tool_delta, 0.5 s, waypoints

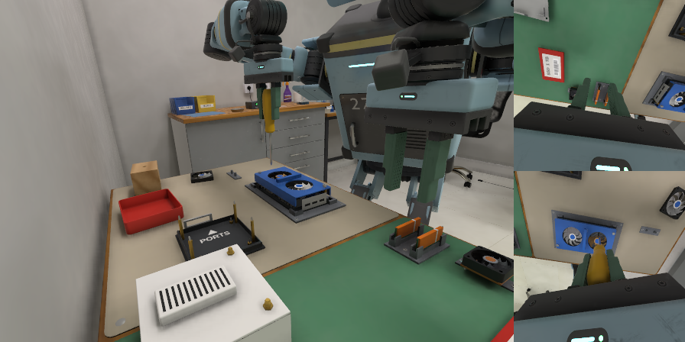R 26 68 633, -2 100 -2, -77 0 64, 27. L 178 127 289, -1 100 0, -45 -1 89, 33. Base. Camera 274, -2 32 95, 100 6 0

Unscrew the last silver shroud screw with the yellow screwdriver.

R499538501497500628473 L500500500 B500500500
